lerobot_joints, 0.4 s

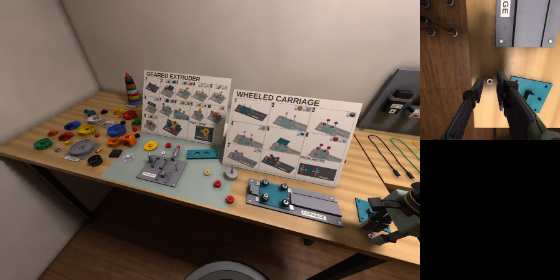R joints 107 97 -84 107 -82 94 -88, 517 -381 31, 0 0 -100, 100 -2 0, 25. Torso joints 603. Base. Camera 238 21 521, 73 18 -65, 24 -97 0
{"j1.pos": 106.6, "j2.pos": 96.6, "j3.pos": -83.7, "j4.pos": 106.7, "j5.pos": -81.7, "j6.pos": 93.9, "j7.pos": -88.0, "grip.pos": 21, "t1.pos": 603.2, "forward.pos": 0.0, "left.pos": 0.0, "turn_left.pos": 0.0}

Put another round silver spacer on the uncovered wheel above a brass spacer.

{"j1.pos": 106.8, "j2.pos": 95.9, "j3.pos": -84.6, "j4.pos": 107.1, "j5.pos": -82.5, "j6.pos": 93.2, "j7.pos": -88.0, "grip.pos": 21, "t1.pos": 603.2, "forward.pos": 0.1, "left.pos": -0.2, "turn_left.pos": 0.0}
